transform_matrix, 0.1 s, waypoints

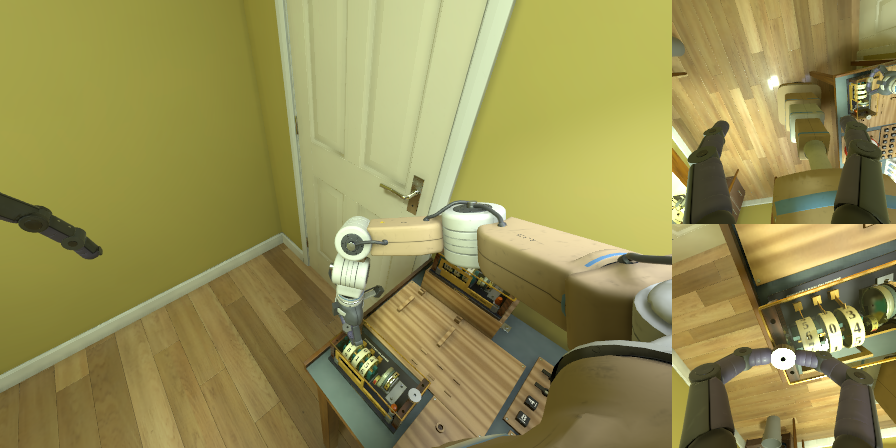R 382 -246 82, 0 0 -100, -99 14 0, 20, tips 0 -19 129, 0 17 129. L 400 161 530, 0 0 -100, 0 -100 0, 126, tips 0 75 146, 0 -74 147. Base. Head -30 40. Camera 90 -43 738, 66 -38 -65, -50 -87 0
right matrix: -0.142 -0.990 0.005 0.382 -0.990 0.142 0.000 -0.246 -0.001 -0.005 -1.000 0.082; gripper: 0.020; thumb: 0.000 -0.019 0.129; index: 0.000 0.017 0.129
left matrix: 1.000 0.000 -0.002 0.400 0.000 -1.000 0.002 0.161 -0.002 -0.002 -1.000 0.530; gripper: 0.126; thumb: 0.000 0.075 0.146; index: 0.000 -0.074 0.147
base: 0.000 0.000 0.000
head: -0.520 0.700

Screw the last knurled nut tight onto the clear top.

right matrix: -0.754 -0.657 0.003 0.383 -0.657 0.754 -0.001 -0.245 -0.002 -0.003 -1.000 0.080; gripper: 0.006; thumb: 0.000 -0.011 0.126; index: 0.000 0.004 0.123
left matrix: 1.000 0.000 -0.002 0.401 0.000 -1.000 0.001 0.161 -0.002 -0.001 -1.000 0.530
head: -0.502 0.692
